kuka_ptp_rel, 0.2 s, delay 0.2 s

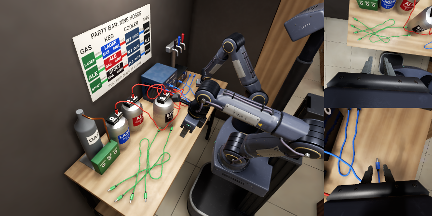R joints -17 40 -43 114 -48 17 97, 435 -392 838, 16 -39 -91, -93 -37 0, 31. L joints -3 -26 -2 107 -21 84 0, 276 329 1163, 26 1 -97, 4 -100 0, 31. Torso joints 498. Base. Camera 106 814 1759, 36 -64 -68, -86 -50 1

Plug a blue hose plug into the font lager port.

R: PTP_REL {A1 0.24, A2 1.38, A3 -0.31, A4 -0.26, A5 0.04, A6 -1.14, A7 0.55}
